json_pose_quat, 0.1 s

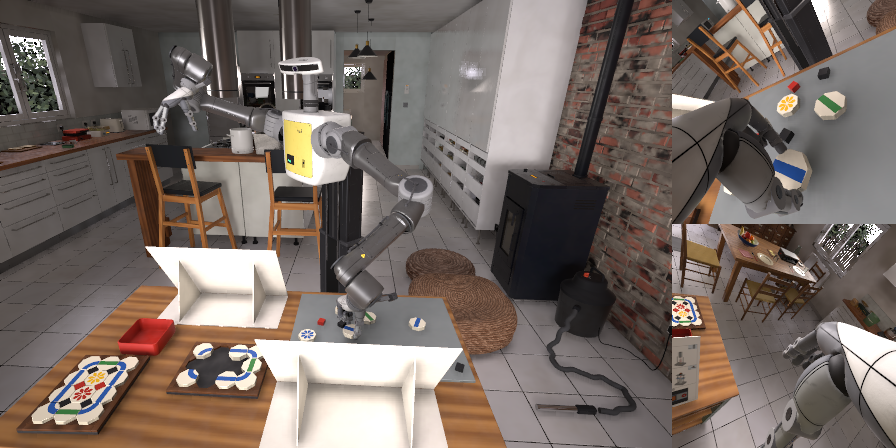R 548 -119 1445, 0 0 -100, 100 0 0, 104, tips 9 -10 133, 25 112 135, 7 113 135, -11 113 131. L 311 606 912, -1 -1 -100, 27 96 -2, 31, tips 13 -17 134, 16 -81 135, 7 -47 72, -11 -44 64. Base. Camera 893 1291 1609, -56 -74 -37, -80 60 1
{"right": {"position": [0.548, -0.119, 1.445], "rotation": [0.001, 0.707, 0.707, -0.001], "gripper": 0.104, "thumb": [0.009, -0.010, 0.133], "index": [0.025, 0.112, 0.135], "middle": [0.007, 0.113, 0.135], "ring": [-0.011, 0.113, 0.131]}, "left": {"position": [0.311, 0.606, 0.912], "rotation": [0.002, -0.138, -0.990, 0.008], "gripper": 0.031, "thumb": [0.013, -0.017, 0.134], "index": [0.016, -0.081, 0.135], "middle": [0.007, -0.047, 0.072], "ring": [-0.011, -0.044, 0.064]}, "base": [0.000, 0.000, 0.000]}

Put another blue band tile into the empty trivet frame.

{"right": {"position": [0.550, -0.119, 1.444], "rotation": [0.000, 0.707, 0.707, -0.002]}, "left": {"position": [0.360, 0.580, 0.918], "rotation": [0.001, -0.109, -0.994, 0.014], "gripper": 0.016, "thumb": [0.013, -0.026, 0.133], "index": [0.017, -0.073, 0.134], "middle": [0.007, -0.047, 0.070], "ring": [-0.011, -0.045, 0.062]}, "base": [0.000, 0.000, 0.001]}
